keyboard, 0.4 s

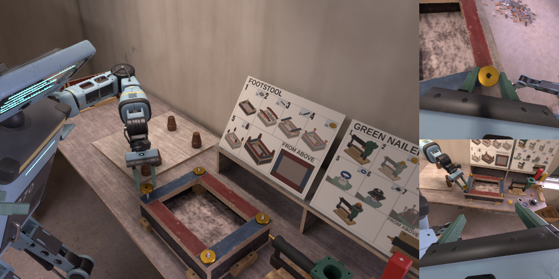R -392 459 488, 63 56 54, 75 -28 -60, 110. L -224 773 901, 17 76 -63, -97 1 -26, 45. Base. Camera 923, 0 54 84, 100 1 0

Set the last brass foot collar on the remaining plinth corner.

L> d1 f20 s6 x8
